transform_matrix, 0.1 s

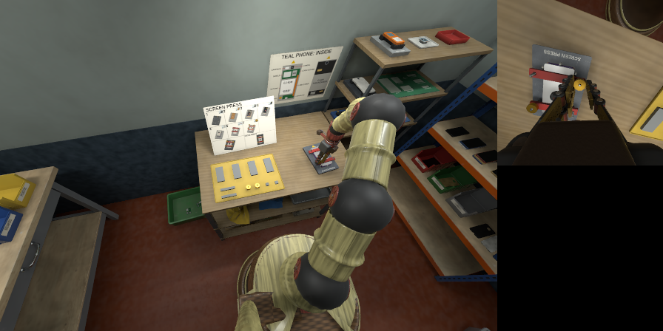R 604 -301 68, 0 0 -100, -44 90 0, 24. Base. Camera 47 181 966, 53 -6 -84, -11 -99 0
matrix: -0.896 -0.444 0.001 0.604 -0.444 0.896 0.004 -0.301 -0.003 0.003 -1.000 0.068; gripper: 0.024
base: 0.000 0.000 0.000

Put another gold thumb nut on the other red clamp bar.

matrix: -0.999 0.052 0.002 0.605 0.052 0.999 0.004 -0.301 -0.002 0.004 -1.000 0.066; gripper: 0.016
